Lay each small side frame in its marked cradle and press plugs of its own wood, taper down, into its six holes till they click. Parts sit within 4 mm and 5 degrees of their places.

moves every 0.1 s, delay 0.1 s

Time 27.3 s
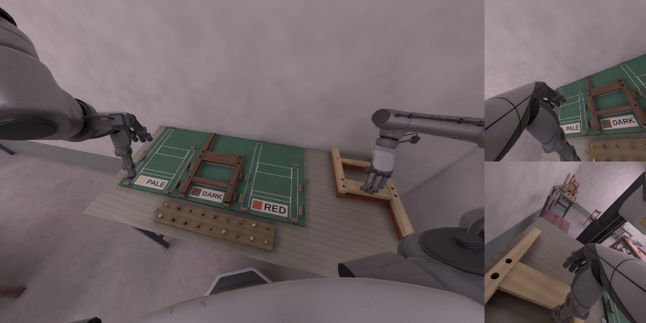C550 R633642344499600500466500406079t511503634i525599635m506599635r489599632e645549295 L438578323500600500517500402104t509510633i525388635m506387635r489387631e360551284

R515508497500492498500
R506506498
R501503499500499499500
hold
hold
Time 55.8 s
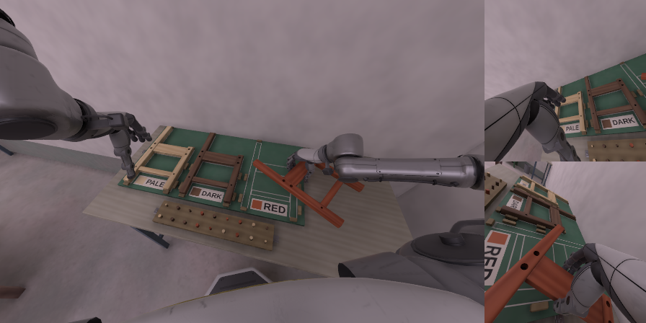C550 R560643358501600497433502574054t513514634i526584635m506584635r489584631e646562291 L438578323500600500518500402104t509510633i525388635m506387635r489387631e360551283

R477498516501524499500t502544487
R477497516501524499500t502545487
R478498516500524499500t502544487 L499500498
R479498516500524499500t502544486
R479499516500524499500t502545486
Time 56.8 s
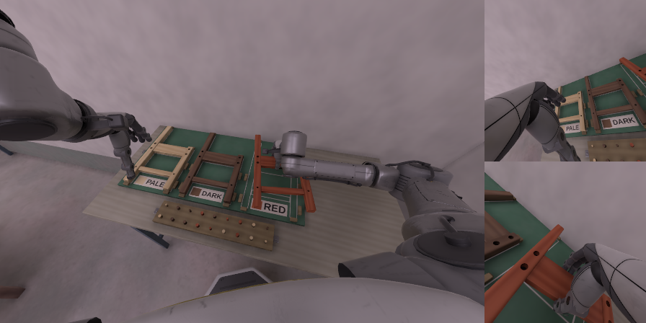C550 R540645374499600498512502599054t513514634i526584635m507584635r489584631e621596312 L438578323500600500518500402104t509510633i525388635m506387635r489387631e360551283

R491515505500508499500t502544487
R495515502t502544487
R499512500t502544487
R500506499t502544487
Rt502544487
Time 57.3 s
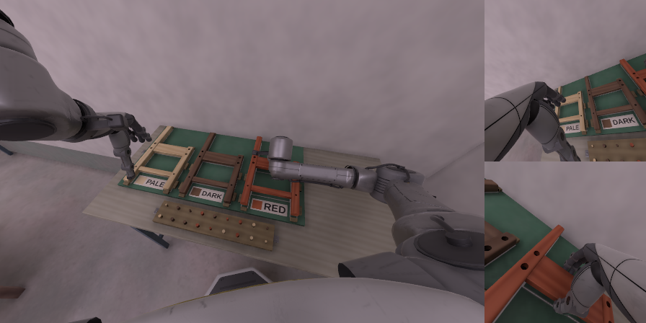C550 R537653376500600498522502597054t513514634i525584635m507584635r489584631e612603315 L438578323500600500518500402104t509510633i525388635m506387635r489387631e360551283

Rt502544487
Rt501544486
R500498499499500500500t501544486
Rt501544487
Rt501544487
Rt501544487 L501498498
R501497499499500501500t501544487
Rt501544487 L501499499
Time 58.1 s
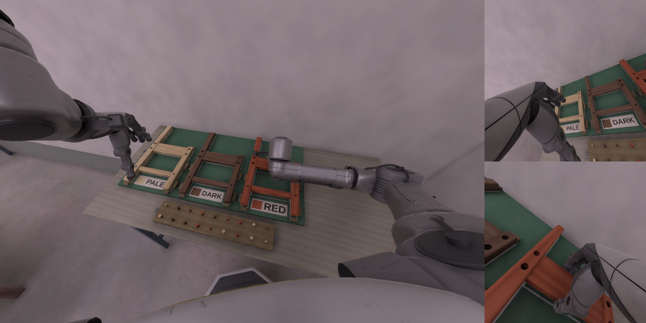C550 R536653376500600498522502598054t513514634i525584635m507584635r489584631e612603315 L438578323500600500518500402104t509510633i525388635m506387635r489387631e360550283

R500497499499500500500t501544487
Rt501544487
R500499498t501544487
R501501498t501544487
R501501498500500499500t501544487
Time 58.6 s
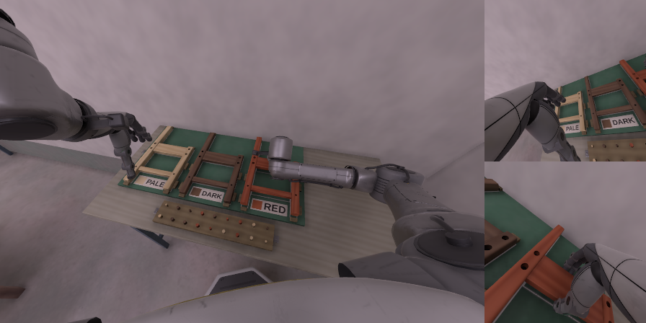C550 R537653376500600497522503597054t513514634i525584635m507584635r489584631e612603315 L438578323500600500518500402104t509510633i525388635m506387635r489387631e360550283

R500501499t501544487
R500502499t501544487
R500502499t501544487
R500502499t500544487
R500501499t500544486
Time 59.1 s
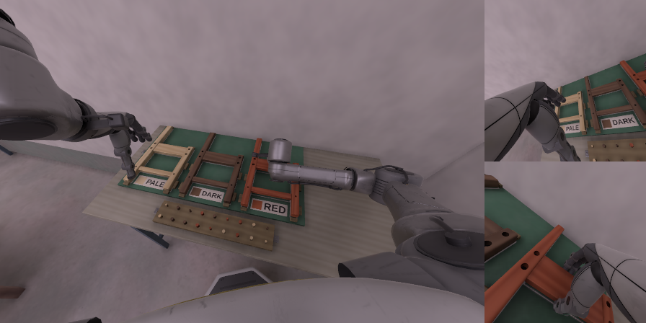C550 R537655376501600498522502598054t513514634i525584635m507584635r489584631e612604314 L438578323500600500518500402104t509510633i525388635m506387635r489387631e360550283

R500502499t500544487
R500502499t500544487
R500502498t500544487
R500501498t500544486i499475494
R500500499t500544486
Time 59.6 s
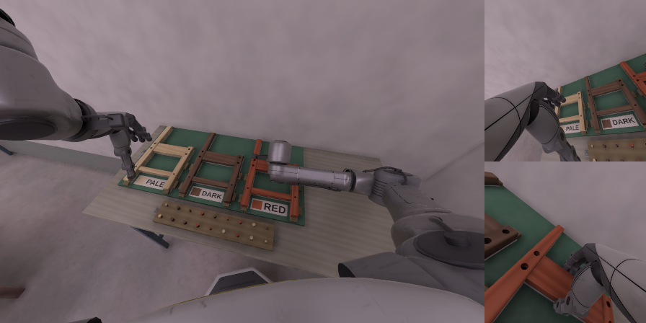C550 R537657376501600498522502598054t513514634i525584635m507584635r489584631e612605314 L438578323500600500518500402104t509510633i525388635m506387635r489387631e360550283

R500499499t500544487
Rt500544487
Rt500544487
Rt500544487
Rt500544487
R500500499500500500500t499534492i498481497m499490498r500495499
R500499499t499512499i499494500m500496500r500498500
Rt500499500i500501500m500501500r500501500
R500498499
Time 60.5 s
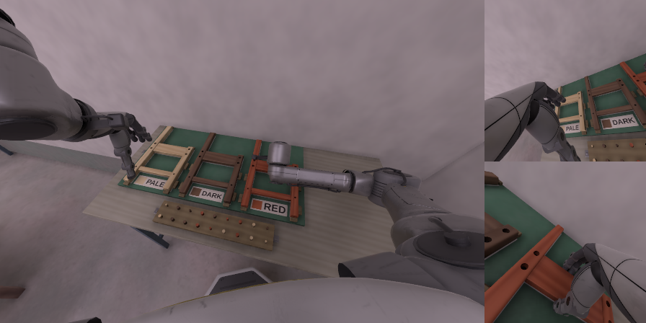C550 R537658376501600498522501598056t512513634i525584636m507585636r489585631e611606314 L438578323500600500518500402104t509510633i525388635m506387635r489387631e360551283

Ri500501500m500501500r500501500
R500497499t500500499m500501500r500501500
R500495499t500498500i500502500m500503500r500503500
R500484498t499494500i500506500m500506500r500506500
R500473498t499494500i500509500m500508500r500509500e503487508
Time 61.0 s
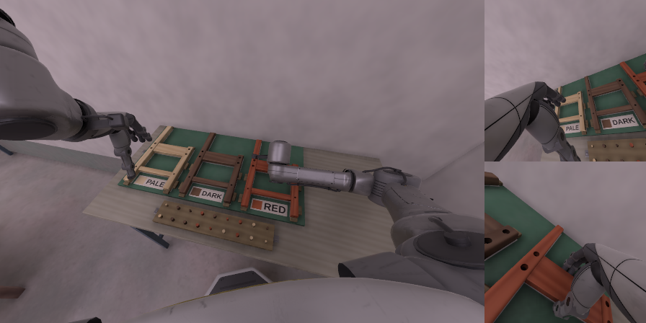C550 R537657376501600498522502597060t512511633i526587636m507587636r489587631e611606314 L438578323500600500518500402104t509510633i525388635m506387635r489387631e360551283

R499468494t499494500i499510500m500510500r500510500
R499469490t499496500i499508500m500508500r500509500
R498477487i500504500m500504500r500504500
R498486489i500500499
R499494493i500499500m500499500r500499500
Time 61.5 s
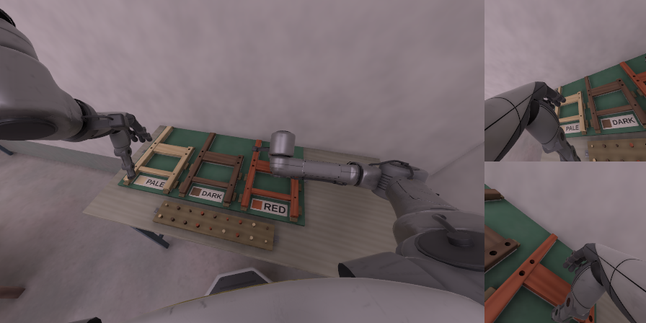C550 R536643373501600498522502597081t511503634i525599636m507600636r489600631e613601316 L438578323500600500518500402104t509510633i525388635m506387635r489387631e360551283

Rt500501500
R500499499
hold
hold
Li499500500m500507500r500502500
Li496500500m499528494r499521500
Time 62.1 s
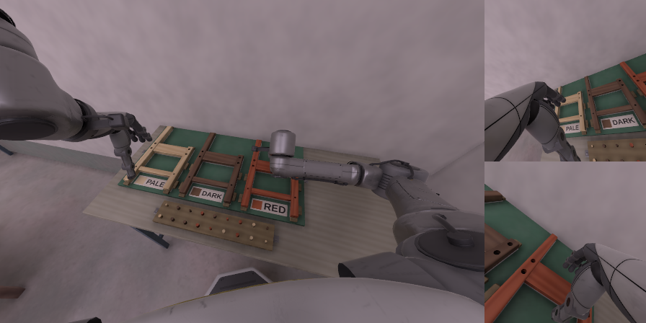C550 R536642371501600498522502597079t511503634i525599636m507599636r489600631e613600316 L438578323500600500518500402104t509510633i525388635m506388635r489387631e360551283

Li493500500m499553474r499555485
Li493500500m500553451r500562458
Lr501541444
Lr502513459
Lm501502492r501501482
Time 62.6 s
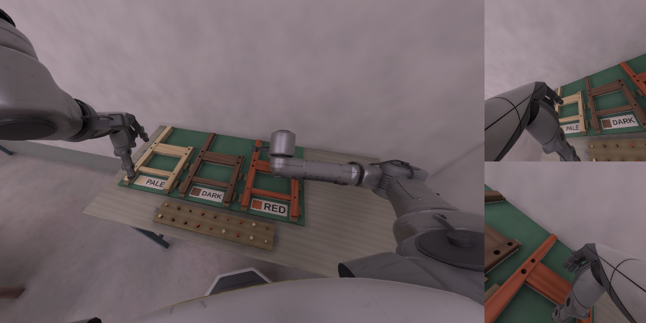C550 R536642371501600498522502597079t511503634i525599636m507599636r489600631e613600316 L438578323500600500518500402074t509510633i517388634m506452586r489457576e360551283

Lm501501494
hold
Rt500499500i499502500m499495499r500499500 Lm500500498
Rt499495500i496506500m498479491r499485498
Rt499490500i494510499m499456471r499456481
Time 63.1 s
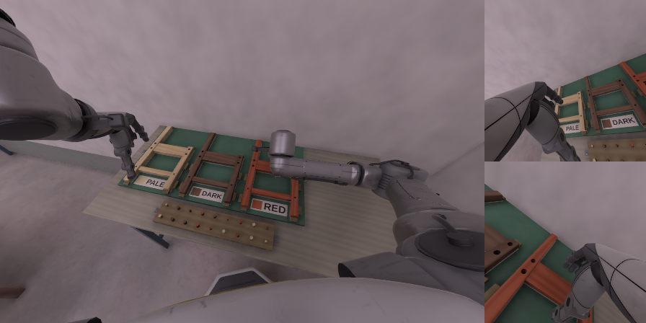C550 R536642371501600498522502597079t511503634i524600636m506595635r489598631e613600316 L438578323500600500518500402073t509510633i516388634m507453580r489457572e360551283

Rt498489500i493510499m501457456r500448454
Rt499492499i496507499m502475458r501466448
Ri498503499r502489467
Rm500499491
Rm500500497r501500494
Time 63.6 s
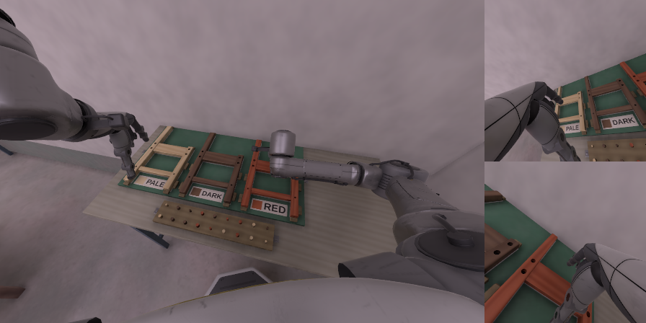C550 R536642371501600498522502597072t509490633i517609635m507547582r489543576e613600316 L438578323500600500518500402074t509510633i516388634m507453580r489457572e360551283

hold
hold
L502501497499500499500
L506505495497500496500
L511511491494500492500e498507497
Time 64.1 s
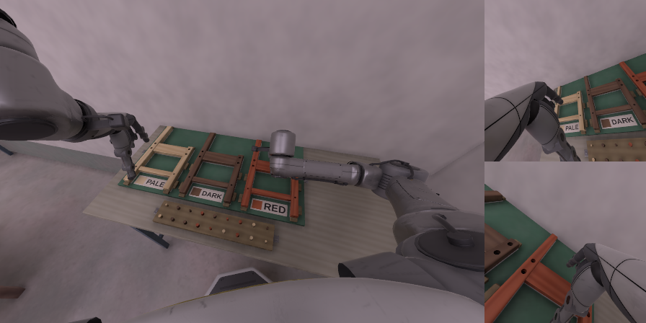C550 R536642371501600498522502597072t509490633i517608636m507547580r490543571e613600316 L438578323501600499517499402074t509510633i516388634m507453580r489457572e360551283

L516517487491500488500e497509494
L521521483487499484500e495512492
L527522478484497479500e495514490
L532522472479494475500e495517489
L536519468475491471500e494522486
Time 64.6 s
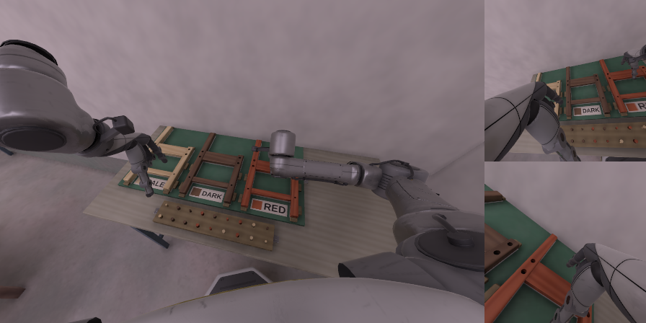C550 R536642371501600498522502597072t509490633i517608636m507547580r490543571e613600316 L450588314529593478516473405074t509510633i516388634m507453580r489457572e359556281

L540513467470487467500e493523483
L541506469465482464500e492525479
L540497475460476463500e493527478
L537487486456471462500e495527477
L534477500454468462500e496525479
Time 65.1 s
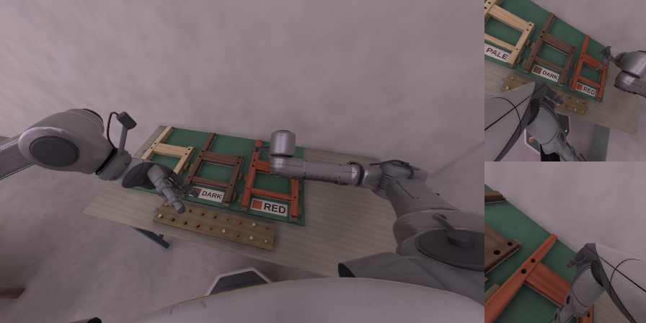C550 R536642371501600498522502597072t509490633i517608636m507547580r490543571e613600316 L473589298582536456507417444074t509510633i516388634m507453580r489457572e356567273

L528468517454466462500e499523483
L522461532456466463500e502522490
L515458544457466464500e505522497
L507460553456466465500e506520502
L498469560452467465500e509518507
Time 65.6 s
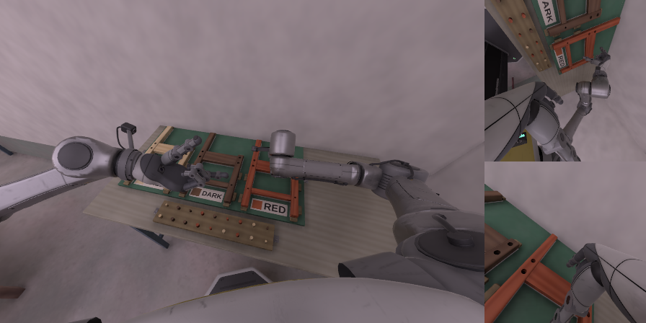C550 R536642371501600498522502597072t509490633i517608636m507547580r490543571e613600317 L485566318587457524452413515074t509510633i516388634m507453580r489457572e356579267

L490483565447468465500
L484500567444469466500
L481515564443469466500
L480530556443469467500
L481544546444470469500e513510518
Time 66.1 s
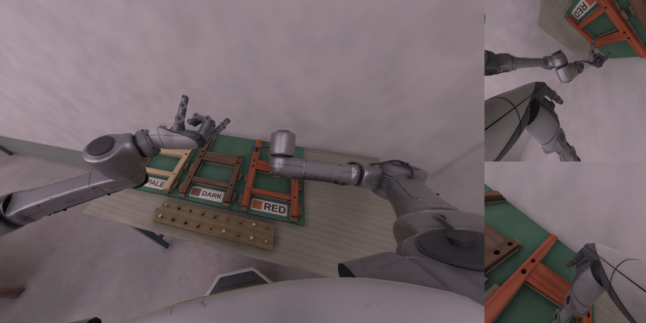C550 R536642371501600498522502597072t509490633i517608636m507547580r490543571e613600316 L476567352535478591407478530074t509510633i516388634m507453580r489457572e361584273

R500499499 L482553534447470472500e512507518
L482558523451470475500e514506518
L484560512455470478500e514506517
L486559503459470481500e514505517
L487555495463470485500e513504516
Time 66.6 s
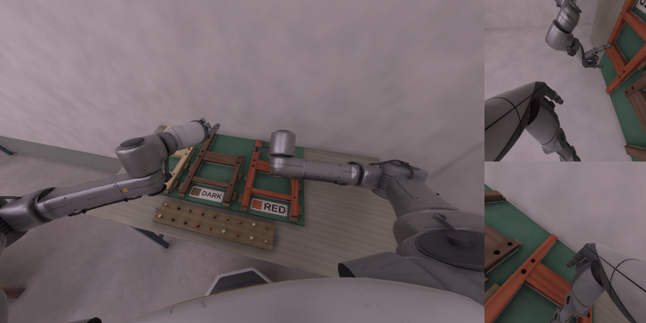C550 R536642371501600498522502597072t509490633i517608636m507547580r490543571e613600316 L465599366492556582408528472074t509510633i516388634m507453580r489457572e367588281

L488550488467472489500e512503515
L489543484472474492500e512502514
L490537483476476495500e510502512
L491530483480479497500e510501511
L492524484484483499500e508501509
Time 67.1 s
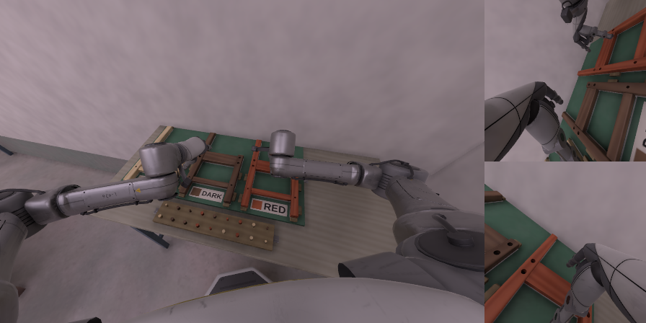C550 R536642371501600498522502597072t509490633i517608636m507547580r490543571e613600316 L458626357476592532441512420074t509510633i516388634m507453580r489457572e373591288

L494517486488487500500e507501508
L496512489492490501500e505500507
L497507493495494501500
L499502496497497500500
L500500498499499500500
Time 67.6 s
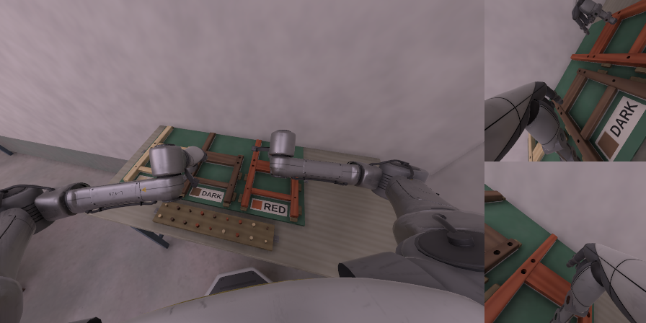C550 R536642371501600498522502597072t509490633i517608636m507547580r490543571e613600316 L455632352472595515454500411074t509510633i516388634m507453580r489457572e375591290

L500499499
hold
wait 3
R499498498501496499500t501506501i499500500 Lt501495501i500508502
R497496497501492498500t501509501i499496500 Lt501492501i500511502
R496495496502488496500t502511501i500493500 Lt502490501i500513501
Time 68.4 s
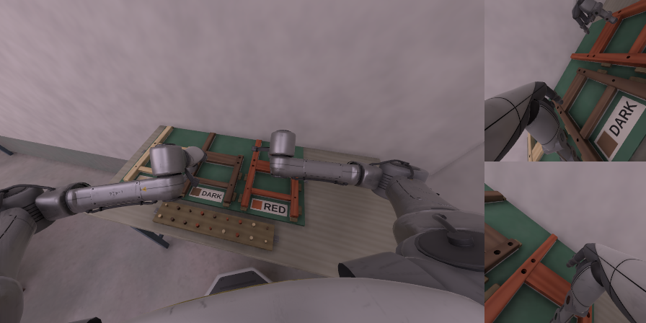C550 R535642371501600498520502598070t509491633i516608636m507547580r490543571e613600316 L455632352472595514454500411071t509509633i516390635m507453580r489457572e375591290

R496494495502485496500t501510500i500491499 Lt502490500i500511500
R495494495502483495500t502510500i500491500e507487503 Lt502491500i500509500
R495493495502483495500t502510500i500491500e506485504 Lt502491500i500509500
R495493495502483495500t502510500i500490500 Lt502491500i500510500
R495494494501483495500t502510500i500490500 Lt502490500i500510500
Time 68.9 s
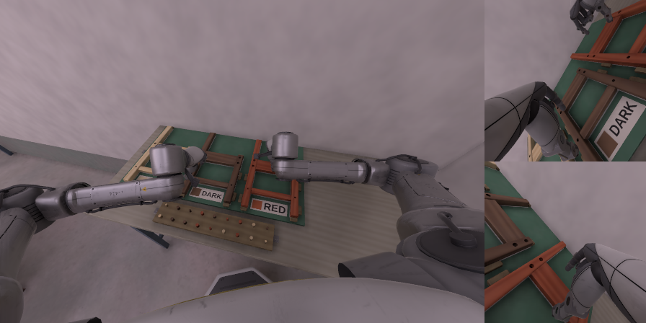C550 R533639370509600503494497600046t512508634i516594636m507547580r490543571e616595318 L455632352472595514454500411046t511493634i516409636m507453580r489457572e375591290

R495494494502482495500t502510500i500490500 Lt502491500i500510500
R495493494502482496500t501509500i500489500 Lt502491500i500510500
R495493494502483496500t501507500i500489500 Lt501492500i499511500
R495493494502483495500t501507500i500489500 Lt501492500i499507500
R495493494502483495500t501508500i500494500 Lt501492500i500506499
